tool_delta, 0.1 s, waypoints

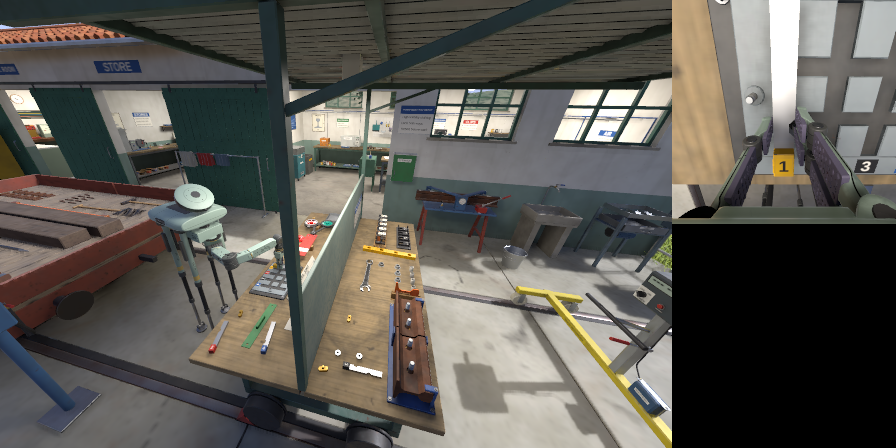R -424 1132 1474, 0 100 -1, -23 -1 -97, 26. Base. Camera 1190, 1 45 89, 100 -2 0

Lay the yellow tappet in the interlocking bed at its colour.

R500500500500501500475 B500500500
